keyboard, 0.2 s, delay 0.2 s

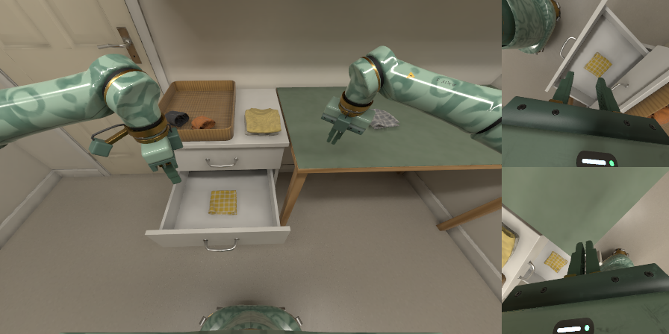R 256 346 404, 4 98 17, 82 7 -57, 5. L -194 331 261, 0 100 -1, -43 1 90, 40. Base. Head 0 50. Camera 1252, 0 77 64, 100 0 0

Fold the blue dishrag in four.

R> z3 B 9 -63 -0.5
